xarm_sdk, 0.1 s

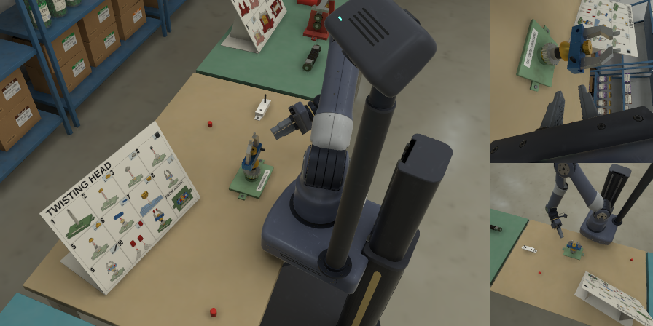R 304 -194 134, 58 70 -42, 20 37 90, 26. Base. Camera -175 803 1152, 35 -59 -73, -85 -52 0
arm.set_servo_cartesian([303.6, -193.9, 133.8, 114.9, 4.2, 142.6])
arm.set_gripper_position(200)
base.move(0.0, 0.0, 0.0)

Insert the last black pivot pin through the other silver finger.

arm.set_servo_cartesian([335.7, -246.6, 127.2, 120.2, -13.7, 128.5])
base.move(0.0, 0.1, 0.0)
